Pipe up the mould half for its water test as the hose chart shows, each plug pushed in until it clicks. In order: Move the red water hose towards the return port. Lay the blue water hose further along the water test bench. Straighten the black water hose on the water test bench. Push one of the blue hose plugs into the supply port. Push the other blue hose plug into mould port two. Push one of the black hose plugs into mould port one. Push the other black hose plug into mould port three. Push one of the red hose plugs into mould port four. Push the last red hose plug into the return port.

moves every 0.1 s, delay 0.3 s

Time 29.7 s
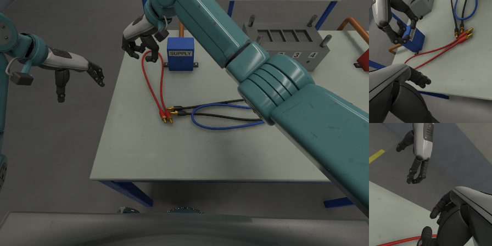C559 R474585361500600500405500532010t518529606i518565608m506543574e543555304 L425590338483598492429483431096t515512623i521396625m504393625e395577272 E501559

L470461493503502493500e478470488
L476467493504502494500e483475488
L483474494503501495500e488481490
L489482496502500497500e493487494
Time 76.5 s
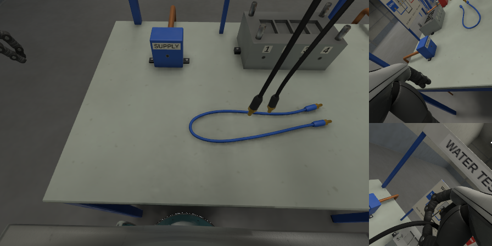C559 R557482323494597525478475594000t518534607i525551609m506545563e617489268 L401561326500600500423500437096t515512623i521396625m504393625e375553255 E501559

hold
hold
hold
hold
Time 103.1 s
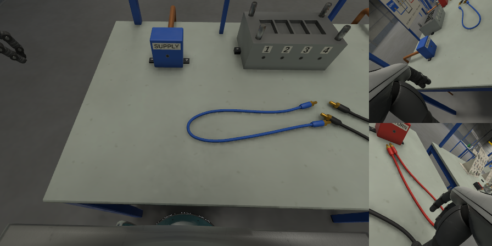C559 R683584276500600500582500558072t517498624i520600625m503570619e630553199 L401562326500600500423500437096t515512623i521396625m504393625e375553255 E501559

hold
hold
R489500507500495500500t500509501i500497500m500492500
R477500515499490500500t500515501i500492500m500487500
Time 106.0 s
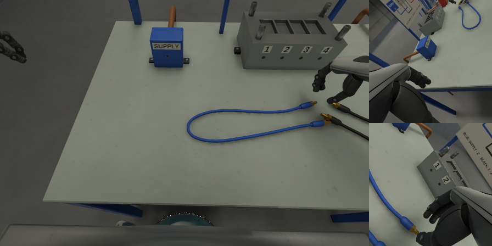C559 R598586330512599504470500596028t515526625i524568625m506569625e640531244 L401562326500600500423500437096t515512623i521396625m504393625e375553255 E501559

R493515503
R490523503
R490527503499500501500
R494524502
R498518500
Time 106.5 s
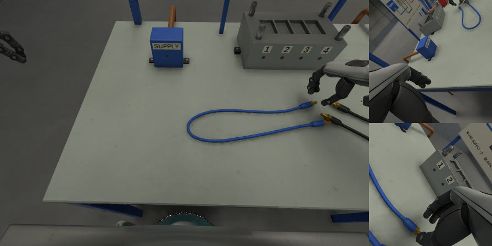C559 R596592331512599504470500595028t515526625i524568625m506569625e640531248 L401562326500600500423500437096t515512623i521396625m504393625e375553255 E501559

R499509499
R500503500
hold
Rt500504499i500498500m500497500
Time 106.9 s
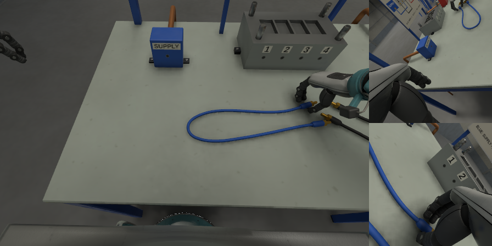C559 R594599331511599503470500595028t515526625i524568625m506569625e639532251 L401561326500600500423500437096t515512623i521396625m504393625e375553255 E501559

Rt500507499i500496500m500495500
Rt500506500m500495500
Ri500496500m500495500
Rt500503500i500495500m500495500
Rt500505500i500495500m500495500
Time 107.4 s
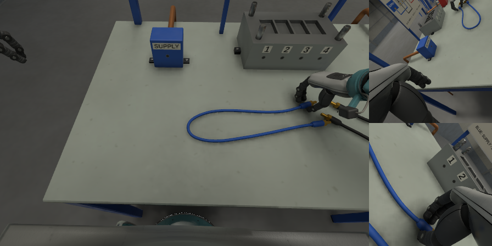C559 R594599332511599504470500595019t515531624i523566625m506564625e639532251 L401562326500600500423500437096t515512623i521396625m504393625e375553255 E501559

Rt500500499i500494500m500500499
Ri500494500
Rt500500499i500493499m500500499
Rt500505499i500497499m500498500
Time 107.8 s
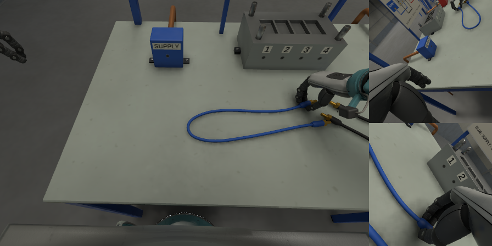C559 R594599332510599504470500595015t515532625i524562626m506561626e639532251 L401562326500600500423500437096t515512623i521396625m504393625e375553255 E501559

Rt501515496i499494497m500494498
Rt502524492i498490496m499490496
Rt503524491i498487495m499489495
hold
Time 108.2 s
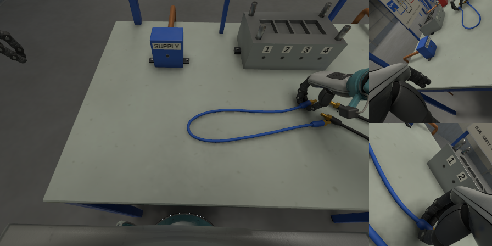C559 R594599332510599504470500595013t515533624i524560626m506561625e639532251 L401562326500600500423500437096t515512623i521396625m504393625e375553255 E501559

Rm500489495
hold
Ri497487495
hold
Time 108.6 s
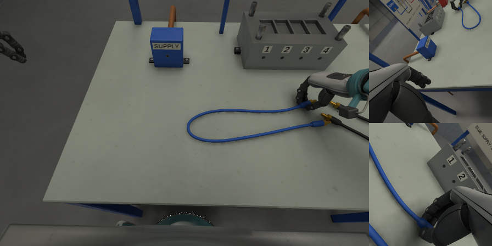C559 R594599332511599504470500595011t515534624i525560625m506561625e639532251 L401562326500600500423500437096t515512623i521396625m504393625e375553255 E501559

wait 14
Rm498488494
R500500499
R497489499500499499500
R489479500500498500500
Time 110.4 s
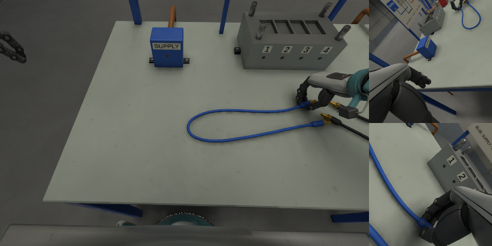C559 R594599332510599504470500595011t515534624i524560625m507561625e639532251 L401562326500600500423500437096t515512623i521396625m504393625e375553255 E501559

R472479502501496501500t503515495i498491497m500492497
R456484504501494501500e492487527
R449490505501493501500e487486536
R448492505501493501500t502516495m500493497e486488536
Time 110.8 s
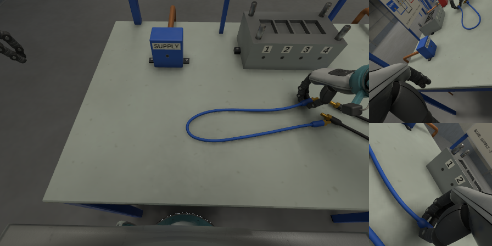C559 R590593331510599504468500595011t515534624i524560625m505560624e638530253 L401561326500600500423500437096t515512623i521396625m504393625e375553255 E501559

R448494504501493502500e483490536
R447494504501492503500e478489537
R448494504501492502500
R448494504501493502500
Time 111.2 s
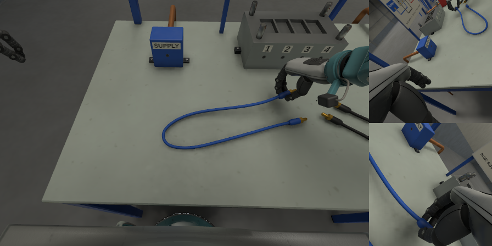C559 R569588333509599506458498591012t516533624i523560625m506560624e632524268 L402561325500600500423500437096t515512623i521396625m504393625e375552254 E501559

R448495505501493502500
R451495505501493502500t501517494
R460495503501494502500e475495523
R472496502501496502500
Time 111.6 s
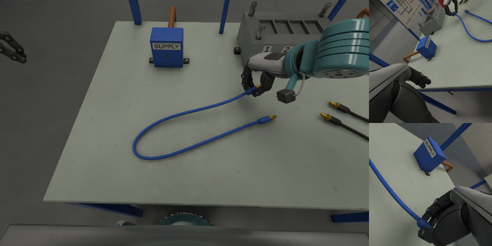C559 R546587335505600509448495586012t516533624i523560625m506560624e620522284 L401562326500600500423500437096t515512623i521396625m504393625e375553255 E501559

R486498501
hold
hold
hold
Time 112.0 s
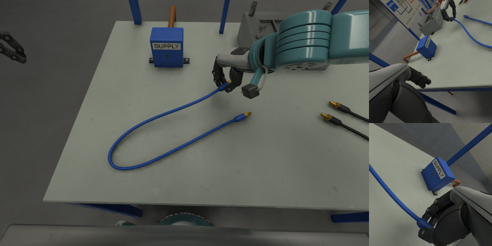C559 R530585336502599510442493581012t516533624i523560625m506560624e611521292 L401562326500600500423500437096t515512623i521396625m504393625e375553255 E501559

hold
hold
hold
hold
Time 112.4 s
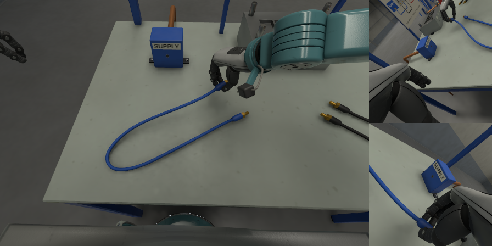C559 R530585336502599510442493581012t516533624i523560625m506560624e612521292 L401562326500600500423500437096t515512623i521396625m504393625e375553255 E501559

hold
Rt500516494 B506498500
B517495499
R501501502 B524492499
B520493499
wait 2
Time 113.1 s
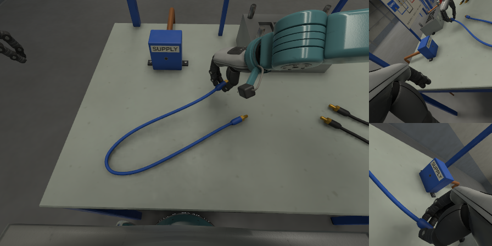C559 R530585336502599510442493581012t515533624i523560625m506560624e612521291 L401562326500600500423500437096t515512623i521396625m504393625e375553254 E501559

hold
hold
hold
hold
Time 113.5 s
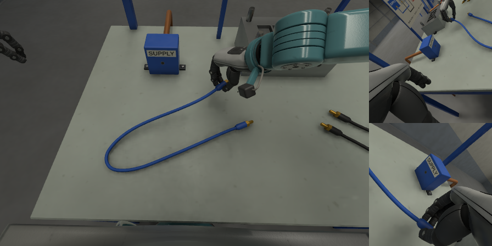C559 R530585337502599510442493581012t515533624i523560625m506560624e612521292 L401561326500600500423500437096t515512623i521396625m504393625e375553255 E501559

hold
hold
R493500502500496500500
R485500502500491501500
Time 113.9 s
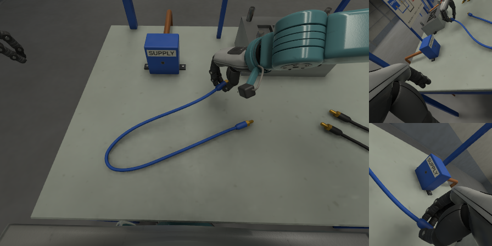C559 R530585337502599510442493581012t515533624i523560625m506560624e612521292 L401562326500600500423500437096t515512623i521396625m504393625e375553255 E501559

R478500503500486501500
R474500505501483501500
R471500505501482501500
R471500505500482502500
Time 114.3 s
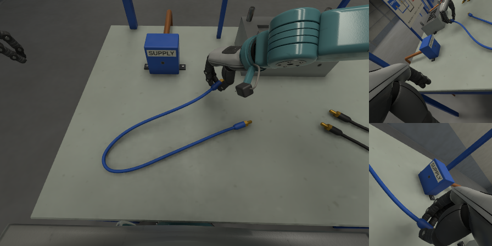C559 R524585337500599510433493574012t515533624i523560625m506560624e609521294 L401562326500600500423500437096t515512623i521396625m504393625e375553255 E501559

R472500505500482502500e479495511
R472500505500482502500
R472499505501482501500
R472500505500482501500t502519493i499491497m500492496
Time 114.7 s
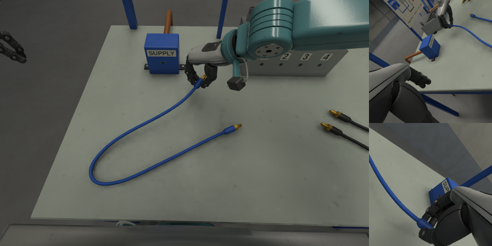C559 R512585339496599510416491553012t515533624i523560625m506560624e600519299 L401561326500600500423500437096t515512623i521396625m504393625e375553255 E501559

R472500506500482502500t502522492i499490496m500491496
R472501506500482502500t502519494i499491497m500492497
R472501507500482501500t502521492i498490496m499491496
R473502507500483501500t502524491i498489496m499490495
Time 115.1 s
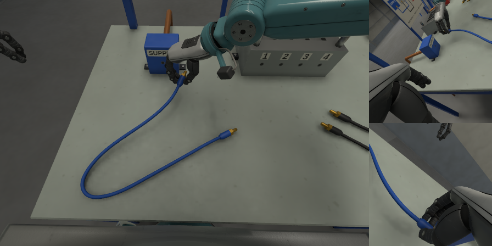C559 R499585342491599508405489529011t515533624i524560625m506560624e590523304 L401561326500600500423500437096t515512623i521396625m504393625e375553255 E501559

R480504509500487501500
R488506510501492501500
R495504507501496501500i498488496
Rt502520493i498490497m499491497
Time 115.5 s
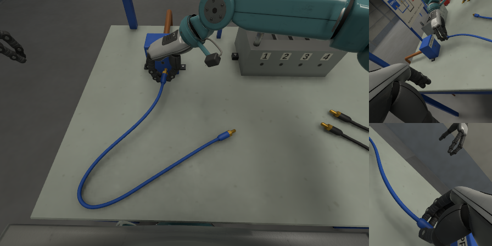C559 R488586345488599505401488505011t515534624i524560625m506560624e579533307 L401561326500600500423500437096t515512623i521396625m504393625e375553255 E501559

Rt501516494i498492497m500493497
R500500500
Ri499491497
hold
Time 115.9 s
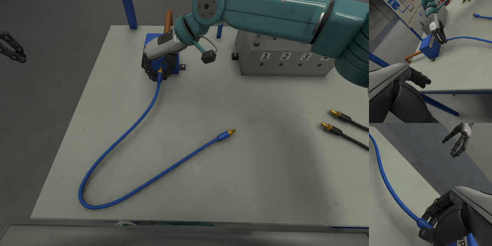C559 R487587347487599506401487502011t515534624i524560626m506560625e576536308 L401561326500600500423500437096t515512623i521396625m504393625e375553255 E501559

R500500501
R501501506498499499500
R501503510496499499500
R501504514495499500500
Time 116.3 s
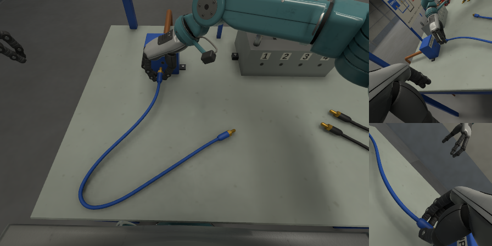C559 R487587347487599506401487502012t515533624i524560625m507560624e576536308 L401561326500600500423500437096t515512623i521396625m504393625e375553255 E501559

R501504516495499501500
R501503513496499500500
R500501510t502518494m499492497
R500500508t502517494m499493497
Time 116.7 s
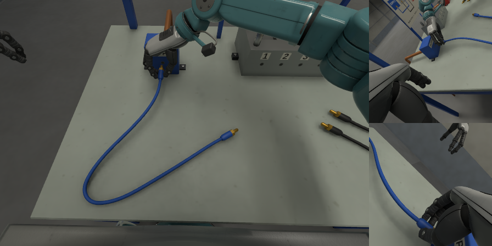C559 R487589352487599499401487501012t515533624i524560625m507560624e570539308 L401561326500600500423500437096t515512623i521396625m504393625e375553255 E501559

R500500506
R500500505
R500500505
hold
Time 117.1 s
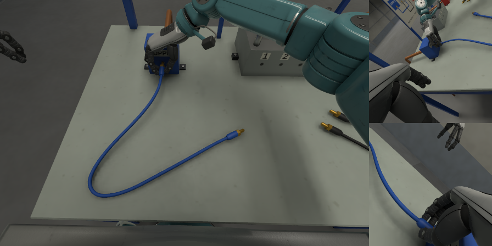C559 R487589356488599497401488501012t515533624i524560625m506560624e565540308 L401561326500600500423500437096t515512623i521396625m504393625e375553255 E501559

Rt501519494i498490497m499492497
Rt501521492i498489496m499491496
Rt501523491i497487495m499490496
hold
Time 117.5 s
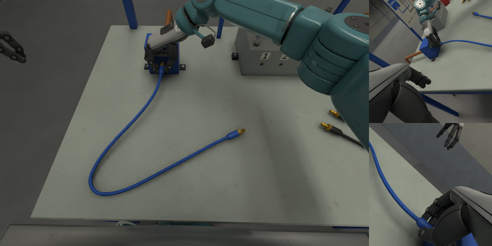C559 R487589357488599497401488500011t516534624i524561626m506560624e564540308 L401561326500600500423500437096t515512623i521396625m504393625e375553255 E501559

Ri498487495
R501500504t502534483i497481492m500484492
R501500506t503538480i497478491m499482491
R501500508t503539479i496477490m498481490
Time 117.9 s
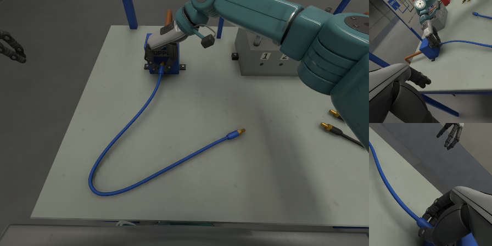C559 R487589357488599497401488500011t516534624i523561626m506560624e564540308 L401561326500600500423500437096t515512623i521396625m504393625e375553255 E501559

R502499509t502537481i495478491m499482491
Rt499520492i495490496m500491496
R501500502t499500500i500501500m499500500
R502501501t500499500i503502500m503501500
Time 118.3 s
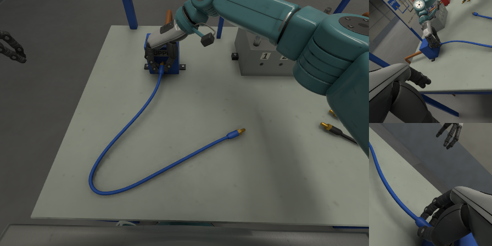C559 R487589359488599497401488500010t518534624i525560626m507559624e561540308 L401561326500600500423500437096t515512623i521396625m504393625e375553255 E501559

R501502498t499499500i501502500m501502500
R500502494501500500500t499499500i500502500m500502500e510497500
R499502490502500500500t499498500i500503500m500502500
R498501485503501500500
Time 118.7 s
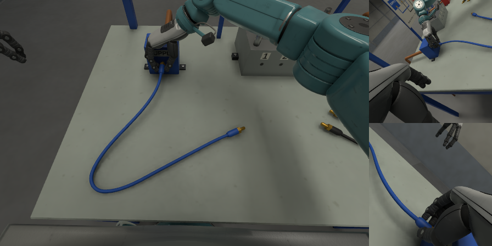C559 R487589358488599497401488501015t518532624i524562626m506562625e563540308 L401561326500600500423500437096t515512623i521396625m504393625e375553255 E501559

R498502482504501500500t499500500i500499500
R498502482504501500500t498505500i499493500m501496501
R499502486503501500500
R499500492t499505500i500493499m500495500
